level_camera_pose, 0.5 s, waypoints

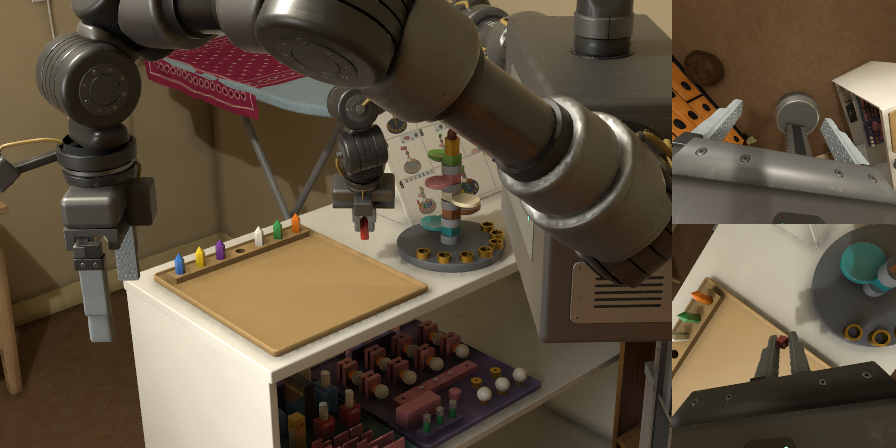R 27 824 1868, 1 88 47, 100 1 -5, 14. L -220 467 907, 0 100 0, 2 0 100, 110. Camera 1688, -1 40 92, 100 3 0
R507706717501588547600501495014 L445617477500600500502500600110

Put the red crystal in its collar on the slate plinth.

R525707715512588545597500475000
